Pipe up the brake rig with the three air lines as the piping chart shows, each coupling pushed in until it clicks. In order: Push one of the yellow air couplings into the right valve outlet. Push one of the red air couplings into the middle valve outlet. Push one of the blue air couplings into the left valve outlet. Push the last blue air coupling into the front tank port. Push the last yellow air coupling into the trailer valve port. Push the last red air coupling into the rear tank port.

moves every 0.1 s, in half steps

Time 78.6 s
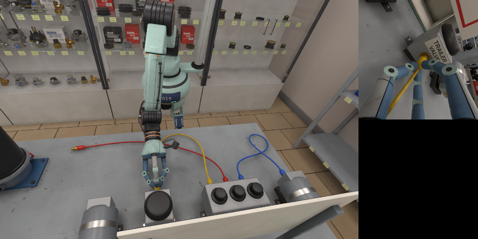C543 R490647321516542411417456465008t500490647i514508646m490504647e487544417

R506502468t500508496i491495496m510495494
R505502474i490495496m511495494
Rt500510495i489494495m513494493
hold
R504504476t500511495i487493494m515493492
R505504478
R503504489t500506496i491495496m509497494
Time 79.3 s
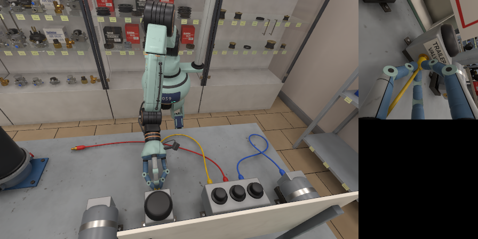C543 R490647320516542411417456465008t500490646i514507646m490504646e487544416

R501504502t500495499i500500499m499503498
R500504507t500488500i505504501m491507500
R497500511t500487501i506504501m490507501
R496486517502504499500i506504501
R495470522502512499500i503502500
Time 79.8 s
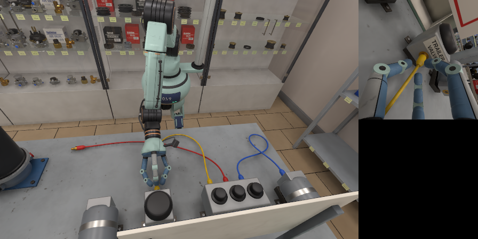C543 R489645323514543411416457467029t500477647i520512647m481511647e487542418

R482454532504522500500t500499500
R467446542507528500500
R452452544506534499500i499499500
R440468539508536498500
R430482536509538499500
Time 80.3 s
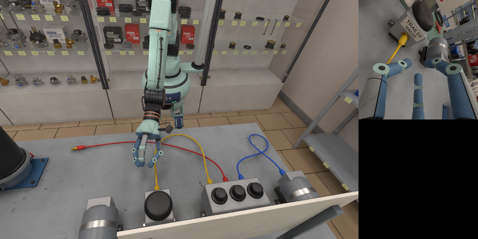C543 R476634334489548413409459489030t500477647i520511646m480512647e490528429

R423488536507538500500
R416492540506538499500
R414496544506538499500
R411498543504538500500
R411500543504538500500
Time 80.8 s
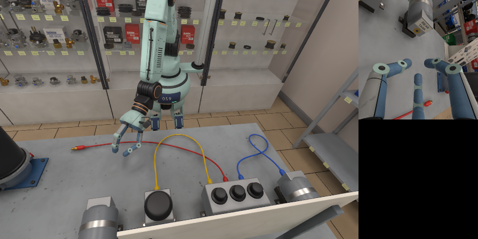C543 R453632345461552424410461518030t500477647i519511646m480512647e487524433

R409502542506540499500
R411504543505538497500
R413506542503538498500
R415510541504540500500
R416516540504540500500
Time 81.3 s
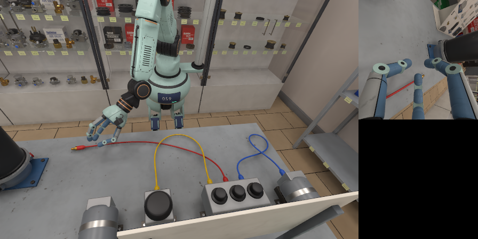C543 R429634357439556444421461547030t500477647i519511646m480512647e482524434

R422524537504538500500
R428538532502538499500
R438548524502538499500
R453554515502532499500
R466556507502526499500
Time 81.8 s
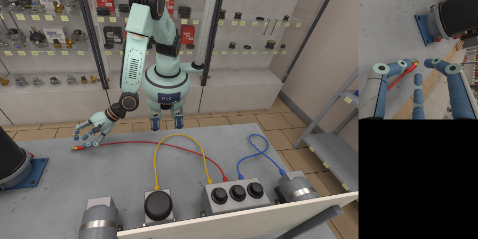C543 R412646364426558467439461569030t500477647i519511646m480512647e476533426

R478544502501518502500
R488532500501512502500
R496516500500506500500
hold
hold
R496502500500502500500
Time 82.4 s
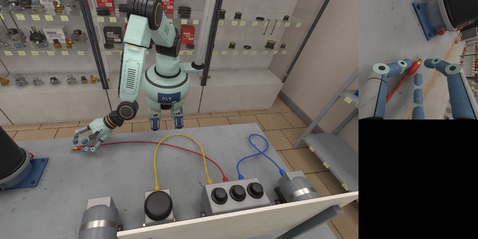C543 R409651364423558473445461574030t500477647i519511646m480512647e474540421

R490506504500506500500
R486514504500506500500
R488520503500506500500
R489522502
R494518501500502500500
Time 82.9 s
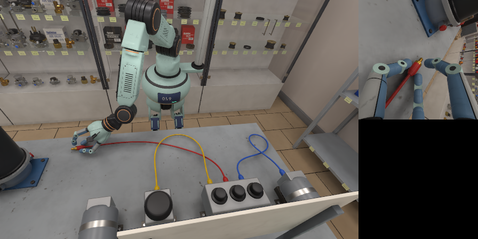C543 R406656365422558477448461576030t500477647i519511646m480512647e473544419

R497512499
R500508500
R500506500
R498506501500500500500m499499500
Rm499498500
Rm498498500
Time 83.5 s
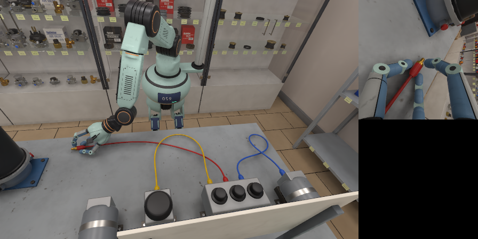C543 R406657365422558477449461577028t500478646i519511646m482513646e472545418

Rt500508500i496498500m508493500
Rt500516498m511492497
Rt500514498i496498500
Rt500509499m505494498
Rt500505499m505491497
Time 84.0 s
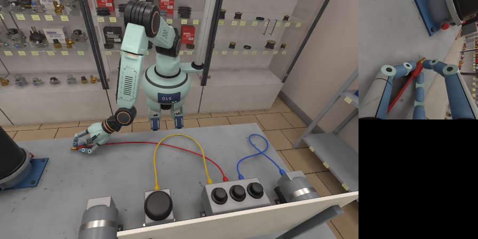C543 R406657365422558477449461577017t500487647i515509646m486512647e472545418

Rm505490496
hold
hold
hold
hold
Rt500522487m514488492
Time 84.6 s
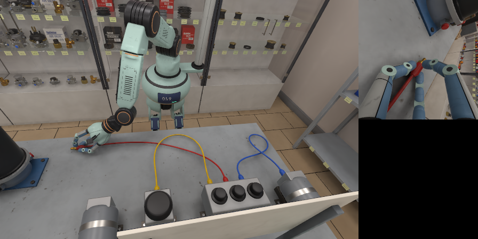C543 R406657365422558477449461577017t500487648i515509646m486512647e472545418

Rt500523486m515488491
hold
Rt500517490m513482491
Rt500514492m512478490
Rt500513492
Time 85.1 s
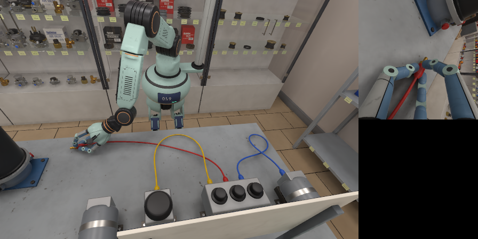C543 R406658365422558477449461577015t500493644i515509646m487518647e472545418

hold
hold
hold
R502486499500496500500
R503468498500488500500
R509454495498480501500
